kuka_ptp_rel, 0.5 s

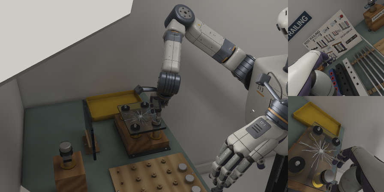R joints 128 28 -129 111 107 -99 163, 460 -221 947, -1 0 -100, -12 -99 0, 45, tips 15 17 124, 24 77 125, 6 77 125, -10 41 66, -22 39 60. L joints 106 68 -62 116 87 -101 46, 460 306 1137, 0 0 -100, -100 0 0, 96, tips 15 12 123, 21 -106 124, 4 -106 125, -13 -107 122, -28 -104 102. Torso joints 594. Base. Camera 798 692 1596, -26 -83 -50, -96 30 0

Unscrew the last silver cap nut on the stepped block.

R: PTP_REL {A1 -1.57, A2 -0.12, A3 -0.50, A4 0.53, A5 -1.46, A6 1.64, A7 1.61}
R: GRIP(45.0)
